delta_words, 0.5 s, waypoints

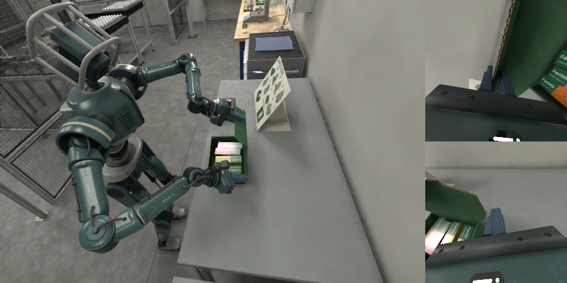R 47 650 457, 82 50 26, 31 0 -95, 0. L 63 563 700, 89 46 -4, -46 89 5, 16. Base. Camera 1701, -8 69 72, 99 11 0

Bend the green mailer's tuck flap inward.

R right 1 open 1 L right 5 down 14 near 2 tipnear 2 tipright 27 close 3 B500500500
